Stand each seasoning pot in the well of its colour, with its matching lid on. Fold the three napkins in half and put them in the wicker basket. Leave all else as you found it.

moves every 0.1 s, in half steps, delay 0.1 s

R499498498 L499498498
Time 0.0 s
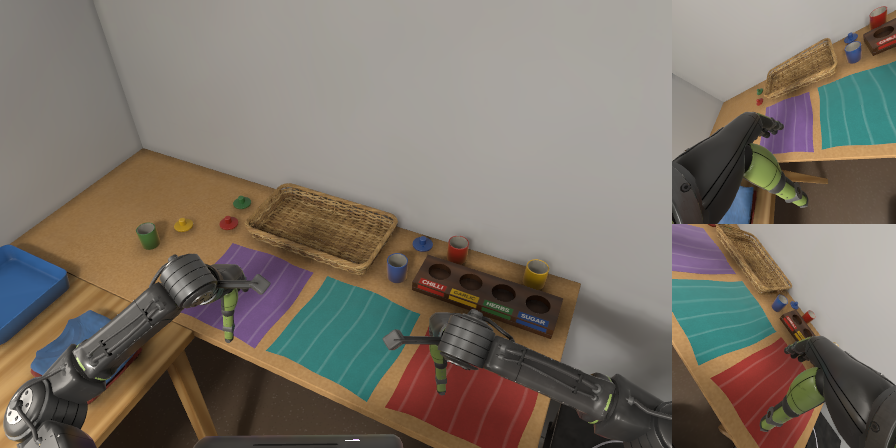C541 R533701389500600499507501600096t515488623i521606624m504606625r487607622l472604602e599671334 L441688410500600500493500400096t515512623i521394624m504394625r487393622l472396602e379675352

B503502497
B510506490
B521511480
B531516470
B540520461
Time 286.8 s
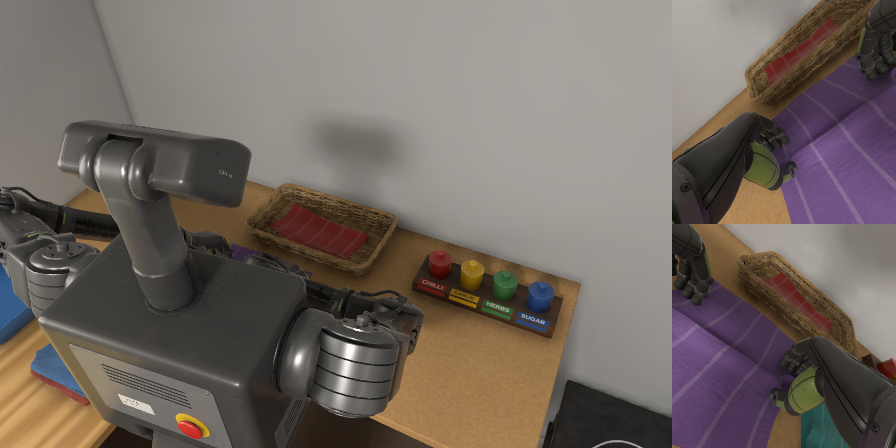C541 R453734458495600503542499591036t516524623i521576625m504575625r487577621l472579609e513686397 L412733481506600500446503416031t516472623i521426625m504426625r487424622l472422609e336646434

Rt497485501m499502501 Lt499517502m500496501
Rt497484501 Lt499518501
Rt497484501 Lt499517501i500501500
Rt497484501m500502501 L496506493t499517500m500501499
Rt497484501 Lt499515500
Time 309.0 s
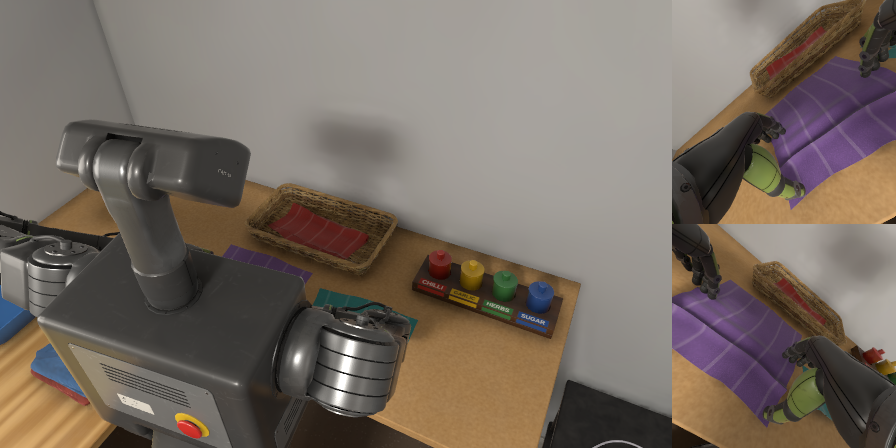C541 R444730441499600509542492591081t515499624i521596627m504595625r487595622l472597606e508691394 L404729466508600503446507416082t515502625i521405626m504405626r487405622l472404606e326642422

R501506497i500498500 L502504499t500499500i500500499m500501500
Rt500502500m500499500 Li500499500
Rt501512501i500500501m500497500 Lt500505499
Rt500499500i500498499m500501500 Li500499500
Rm500501500
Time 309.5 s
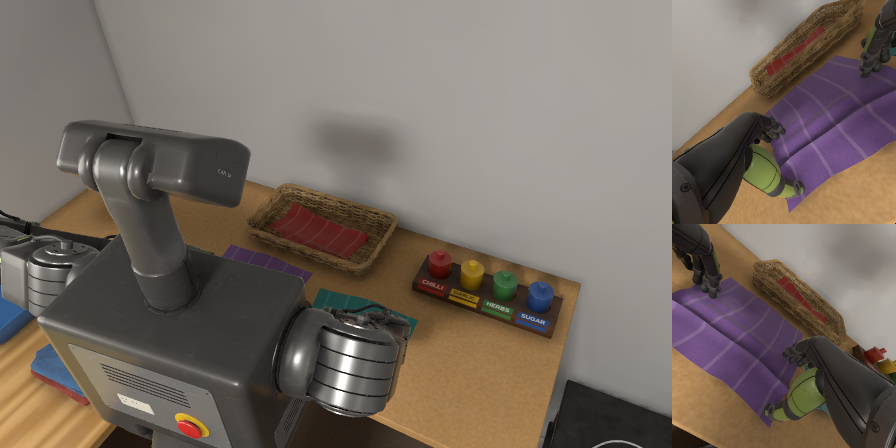C541 R444731442499600509542492590075t515505625i521598626m504593625r487595622l472596607e508691394 L404731467508600504446508416079t515500624i521405626m504406626r487405622l472404607e326643422

Ri500499499 Lt500501500
R501500497i500499500 L501502497
R501504497i500499500 L501506497
R502508499 L501506497
R502508499 L502504499
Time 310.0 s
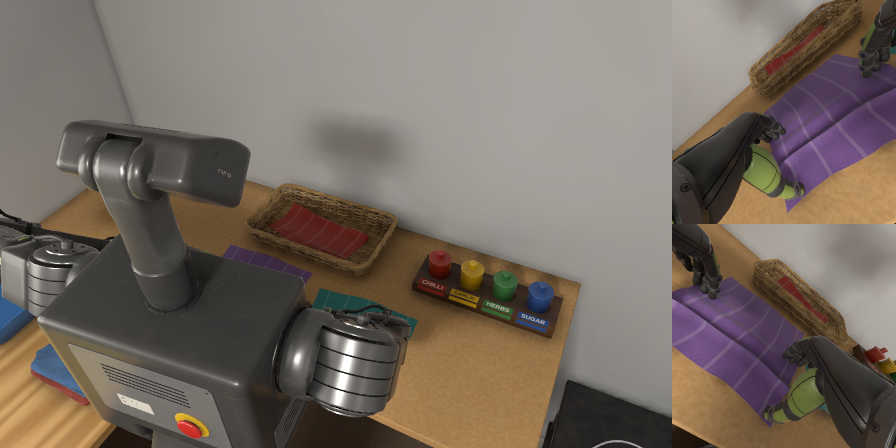C541 R444732441499600509542492590080t515499624i521595626m504594625r487595622l472596607e508691394 L404732467508600504446508416080t515501624i521406625m504406626r487405622l472404607e326644423

R501506497 L501506497
Rt501501500 L499504498
R501506497502500499500 L499502498t501499500
R501504497
L499500498
Lt502498501
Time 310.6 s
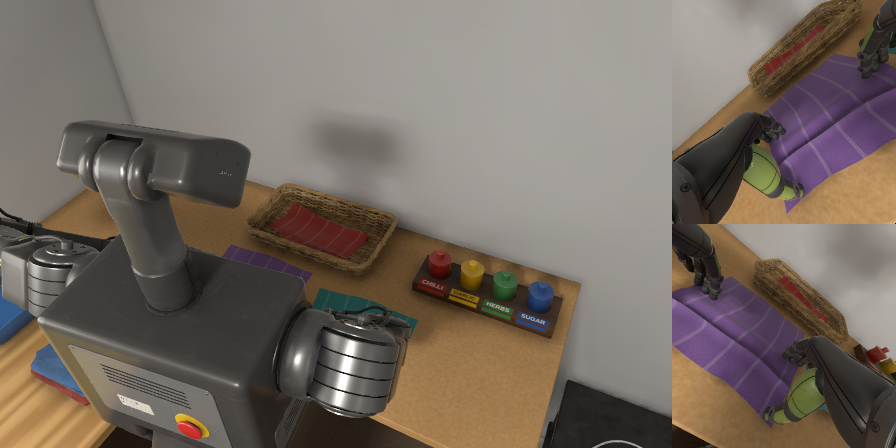C541 R444732442499600509542492590080t514499624i521594625m504594625r487595622l472596607e508692393 L404732467508600504446508416080t514502624i521406625m504406626r487405622l472404607e327644423

hold
Rt502501501
hold
R502504495 L498500496
R501504493 L496500493
R497502490t502500500 L494500489t502499500
R496502488t502499500 L494500485
R495504487 L492502481
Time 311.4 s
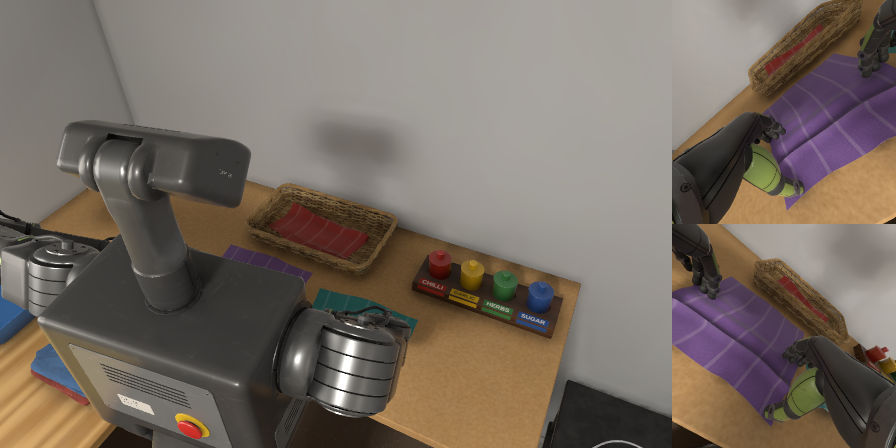C541 R444732441499600509542492590078t515501625i521594625m504594625r487595622l472596607e508692393 L404732466508600504446508416077t515499625i521406625m504406626r487405622l472404607e326643422

R494502485t502496499 L492502481t501504499
R492502484 L491502482t501506499
R492502484t502493499 L490500481t501508499
R492502484t502492499 L491500480t501509499
R493502483 L493500483t500507499
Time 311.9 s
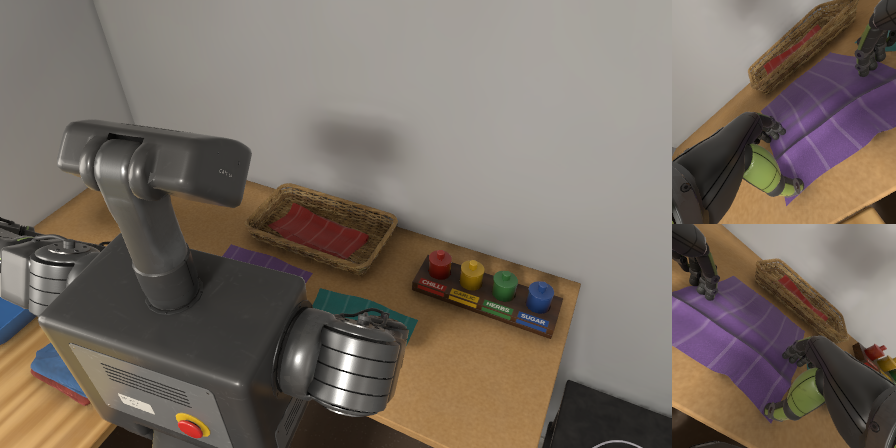C541 R442732439499600509542492590076t516503625i521594625m504594625r487595622l472596607e506693392 L402732463508600504446508416076t516497624i521406625m504406626r487405622l472404607e324642420

R494502485t501492499 L492500486t500507499
R495502487t500492499 L493502488
L496500488
R498502492 L496500488t499505500
R498502492t499494499
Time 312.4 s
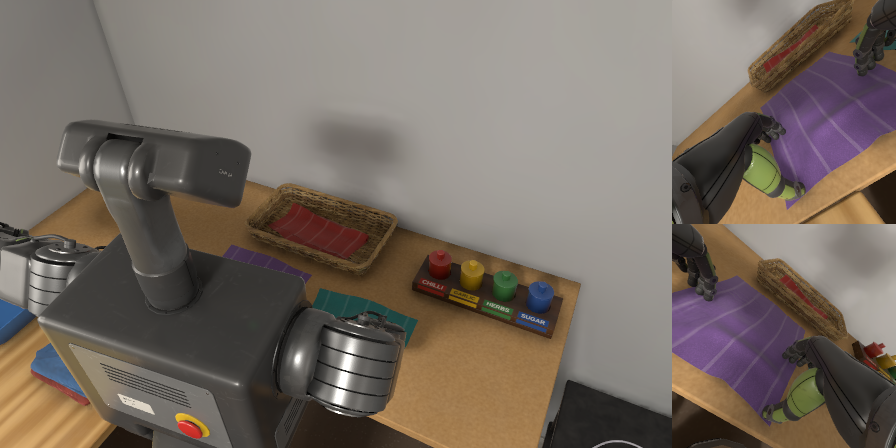C541 R441732436499600510542492590080t517499624i521594625m504594625r487595622l472596607e506693392 L400732460508600504446508416080t516502624i521406625m504406626r487405622l472404607e323642418

Lt499503500
hold
Rt498495499
Lt499503499
hold
Rt498496499
R500500496
R500496496 L499496498t499502499
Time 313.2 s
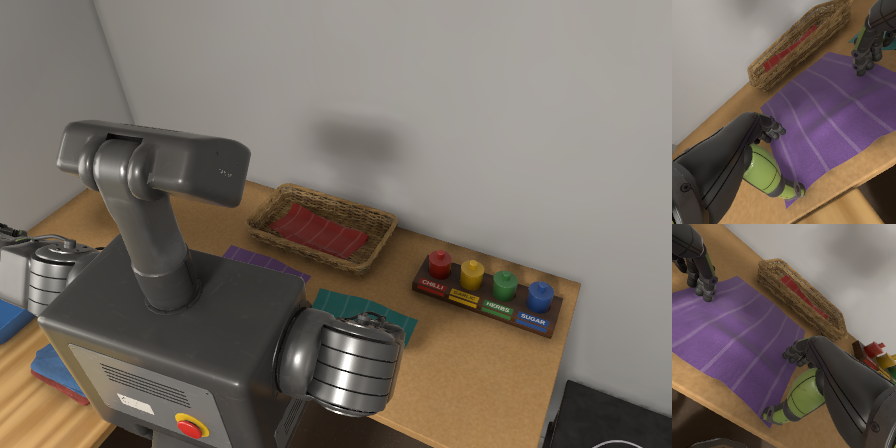C541 R441732436499600510542492590081t516498624i521594625m504594625r487595622l472596607e505694392 L400732459509600504446508416080t515502624i521406625m504406626r487405622l472404607e323641417

R501492497t498498500 L500492500
R504482503502498499500t500502500 L503482505t499500500
R509474509t501504501 L508474511502500499500t500498501
R516480521t501504501 L515480524
R521492532 L522490533
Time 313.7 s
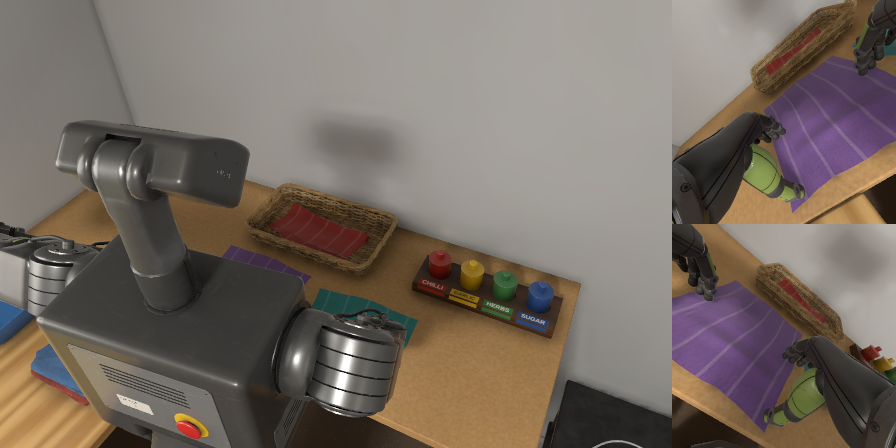C541 R442729437499599510541491591082t514497624i521594625m504594625r487595622l472596607e506693393 L401729461509600505446509416081t514502624i521406625m504406626r487405622l472404607e323641417

R522498538 L525496539
R523498540 L523496540
R524496537e514484513 L522496538
R523496535e514484513 L522496538
R521498536e511486512 L524498537
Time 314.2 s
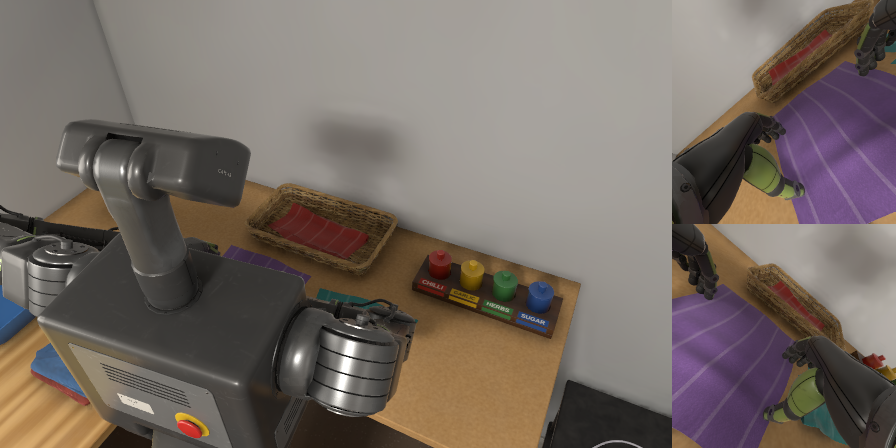C541 R448728448499600510541491591080t515499625i521594625m504594625r487595622l472596607e510690395 L407728472509600504446508416080t514501625i521406625m504406626r487405622l472404607e327644424

R521500536 L524498537
R520504530 L519504531
R516510521 L514510522
R508512511 L508512511
R504510503 L504510503
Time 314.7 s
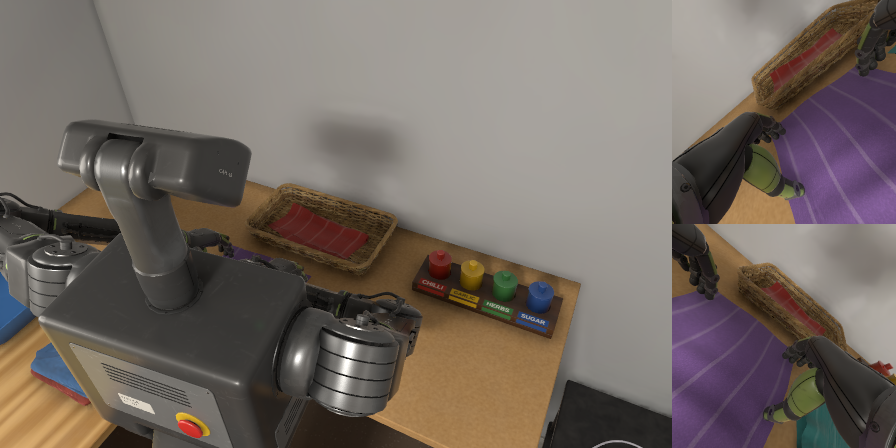C541 R452730457499600510541491591080t515499625i521594625m504594625r487595622l472596607e513687397 L412730481509600504446508416080t515501625i521406625m504406626r487405622l472404607e333646430

R501506497 L499506498
hold
L501498497
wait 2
R502500499 L501500497
R502504499 L501504497
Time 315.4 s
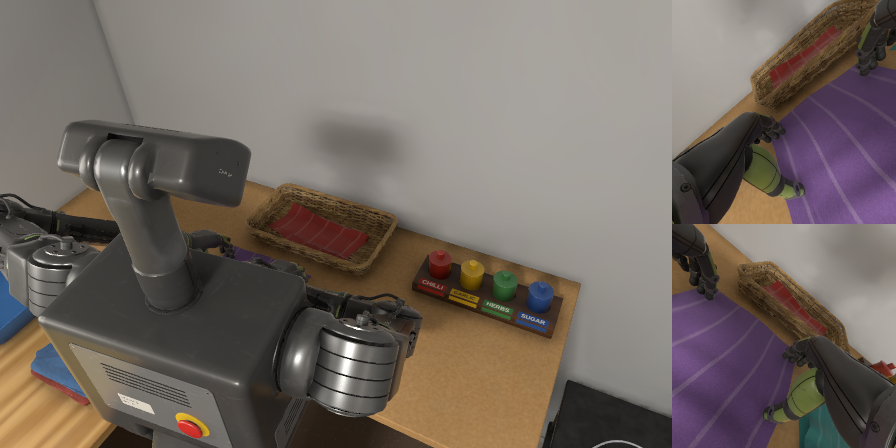C541 R453732457499599510541491591080t515499625i521594625m504594625r487595622l472596607e513688396 L412732481509600505446509416080t514501625i521406625m504406626r487405622l472404607e333648431

R501508497 L501506497
R501508497 L501506497t501499500
hold
R501506497t501501500 L499504498
R501504497 L499502498
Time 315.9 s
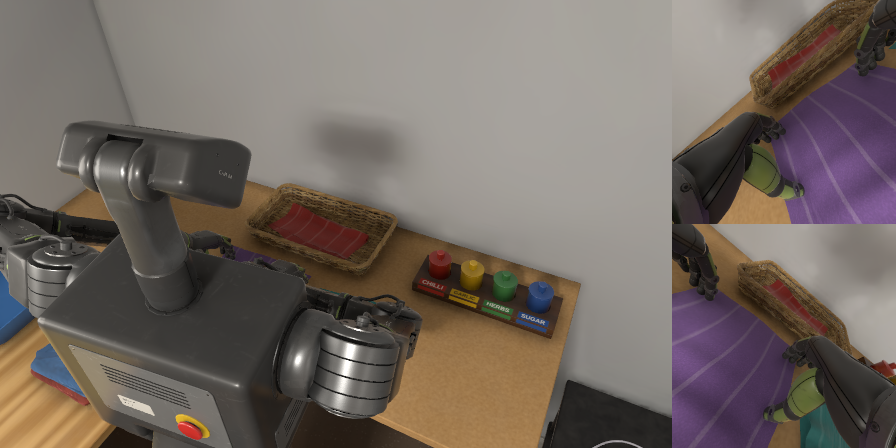C541 R453732457499600510541492591080t515499625i521594625m504594625r487595622l472596607e512688396 L412732481508600504446508416080t514501624i521406625m504406626r487405622l472404607e334648431

R501502497
hold
Lt502498500
Rt501501500
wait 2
R502502499 L503500501
R504502503 L504500503
R506502506t502501500 L506500506t501497501
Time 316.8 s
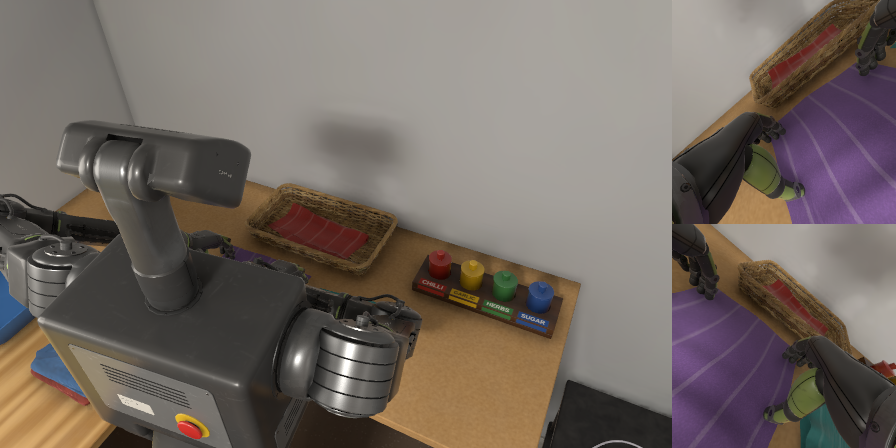C541 R453732457499600510541492591080t514499624i521594625m504594625r487595622l472596607e512688396 L412732481508600504446508416081t515502624i521406625m504406626r487405622l472404607e334648431

R507502510 L508500507t501496501
R508502511 L509500509
R510500510t502505501 L508500511t501493501
R510500510 L507500512t501492501
R508502511t500506501 L508500511
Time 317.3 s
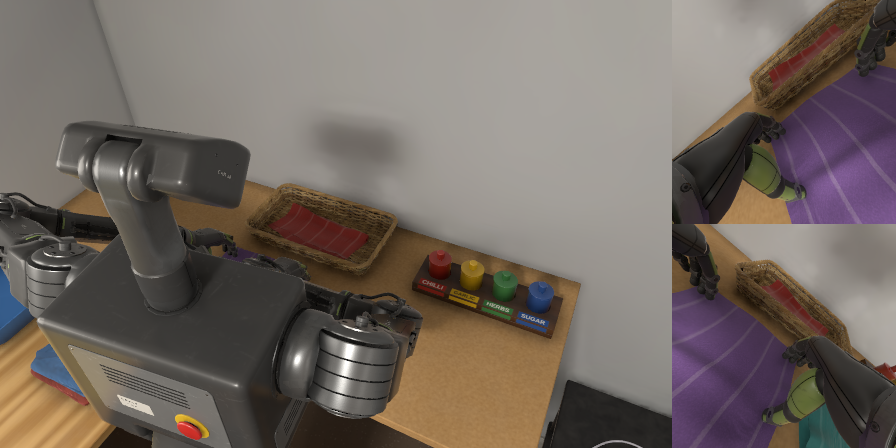C541 R454733460499600509541492591083t516496624i521594625m504594625r487595622l472596607e513687397 L413732484508600504446508416083t516504624i521406625m504406626r487405622l472404607e335648433

R507502510t500507501 L507500510t500491501
R506502508 L506500506t500491501
Rt499509501 L505500504t500491501
Lt499491501
R504500500t499510501 Lt499491501
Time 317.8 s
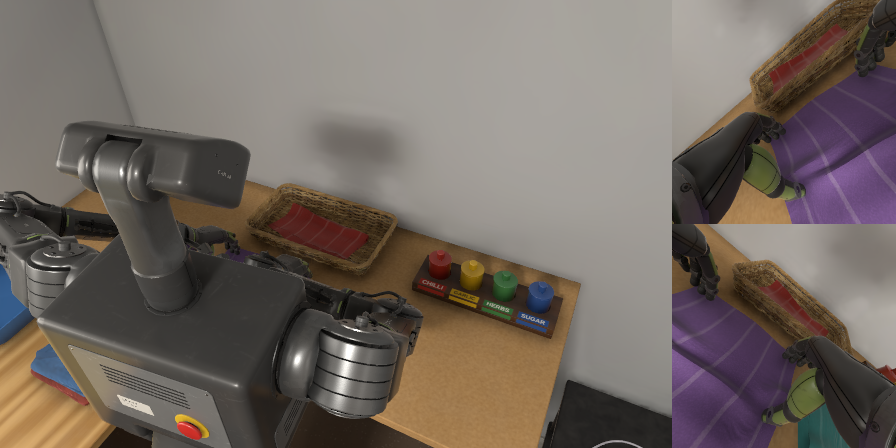C541 R455733461499600509541492591083t516496624i521594625m504594625r487595622l472596607e513687397 L414732485508600504446508416081t516502624i521406625m504406626r487405622l472404607e337649434

Rt499510501 Lt499491501
hold
Rt499507501 L500500500t500491501
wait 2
Rt499505501 Lt499492501
Rt499505500r500499500 Lr500501500l500501500
R502500499 L503496501
R502494499t499502500r500494500l500495502 L500492500t500496500i500501500r500506500l500505502
